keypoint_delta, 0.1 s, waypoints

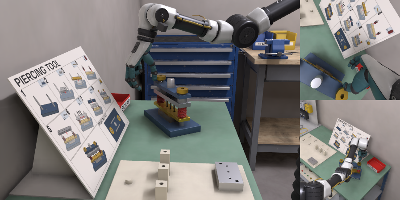R -17 266 1007, 32 94 14, -86 35 -38, 51, tips 12 15 124, 24 82 125, 6 82 125, -10 40 66, -22 39 59. Base. Camera 1263, -1 31 95, 100 2 0

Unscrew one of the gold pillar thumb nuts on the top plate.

R538495499483514493471502488t503498500i500500500m500500500r500500500l500500500 B500500500
